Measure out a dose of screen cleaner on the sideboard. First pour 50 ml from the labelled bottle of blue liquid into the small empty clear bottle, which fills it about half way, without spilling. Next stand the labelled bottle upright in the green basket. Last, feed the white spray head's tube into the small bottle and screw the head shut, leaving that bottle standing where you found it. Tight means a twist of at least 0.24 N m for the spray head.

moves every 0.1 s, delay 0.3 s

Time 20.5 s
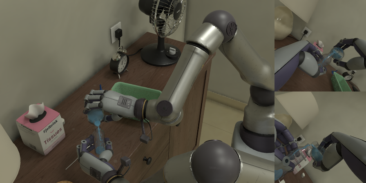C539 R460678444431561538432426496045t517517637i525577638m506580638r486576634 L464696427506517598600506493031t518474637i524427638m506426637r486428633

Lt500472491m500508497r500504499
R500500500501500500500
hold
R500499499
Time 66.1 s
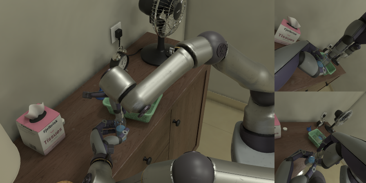C539 R480681446498600502507498600021t515527637i524567637m506563637r489528572 L479697444561519577577504437031t517474637i524427638m505426638r486428634

Rt501497500r500502510
Rt501502500r500502508
Rt501504501r500502506
Rt500504500r500501504
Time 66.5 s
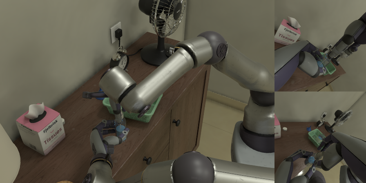C539 R480681446499600502507498600038t516521636i525576638m506576637r489528580 L479697444561519577578504437031t517474637i524427638m506426638r486427634

R499499499500495500500t500503500
R499498498500488500500
R499498498500476500500
R499499499501465499500
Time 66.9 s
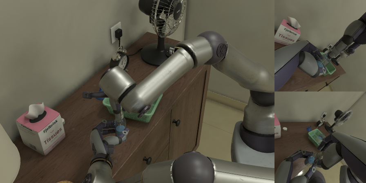C539 R480681446499600502506498600036t517524637i525577638m505577637r489530587 L479697444561519577578504437031t517474637i524427638m505426638r486427634

R499500500501457499500
R499500500500453499500
R500500500500452499500
R500500500500451498500
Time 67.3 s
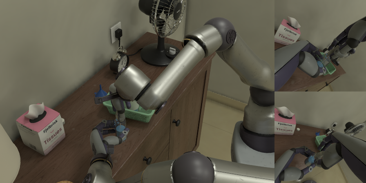C539 R479681445499600503457496590035t517525637i525577638m505577637r489530588 L479697444561519577578504437031t517474637i524427638m506426638r486427634

R500500500499450498500
R500500500499451499500
R501500500499453499500
R500500500499456498500
